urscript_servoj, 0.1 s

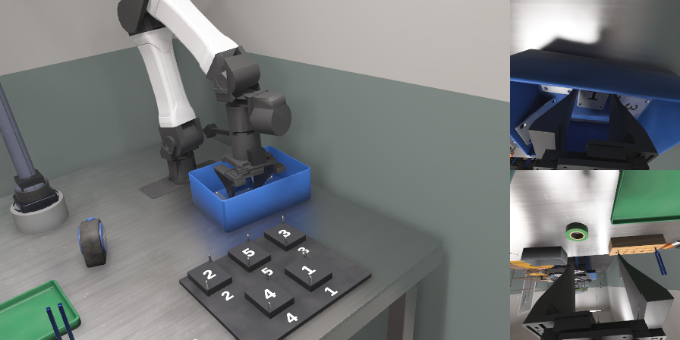R joints -1 -34 135 40 87 -9, 306 -302 122, 64 4 -77, -13 99 -6, 75. L joints -10 -11 138 49 88 -21, 231 341 17, 8 -2 -100, 19 98 0, 57. Camera 910 -135 476, -71 54 -45, 63 77 -8
servoj([-0.0116, -0.5984, 2.3504, 0.6935, 1.5243, -0.1518]) # right
rq_move(0) # right
servoj([-0.1763, -0.2004, 2.4172, 0.8527, 1.5424, -0.3623]) # left
rq_move(61) # left

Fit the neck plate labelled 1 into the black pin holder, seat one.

rq_move(119) # left
